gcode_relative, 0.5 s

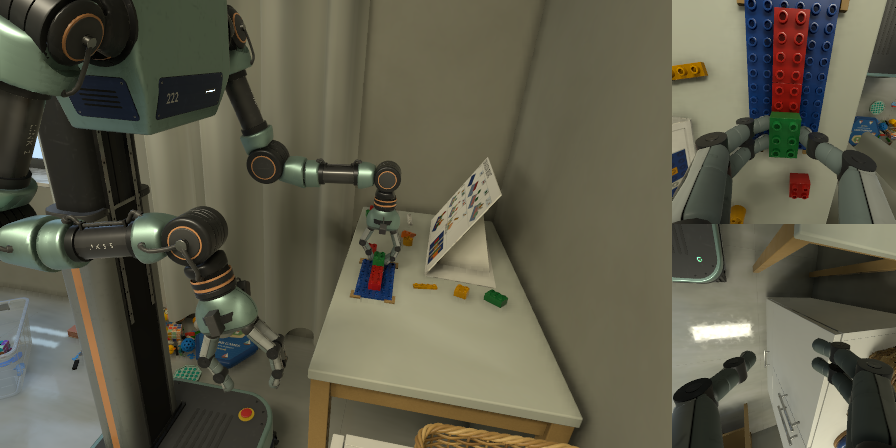R 332 -279 105, 34 -9 -93, 94 10 34, 62, tips 0 -40 146, 12 39 147, -12 39 147. L 489 285 44, 1 0 -100, -100 0 -1, 25, tips 0 22 145, 12 -20 146, -12 -21 146. Base. Camera 517 -717 569, -14 91 -40, 98 18 6

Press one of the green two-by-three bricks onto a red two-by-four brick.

T1 G91 G1 X-1.0 Y-0.6 Z0.3
T2 G91 G1 X-0.7 Y-0.1 Z-0.9 A0.0 B0.0 C0.0 S10.1
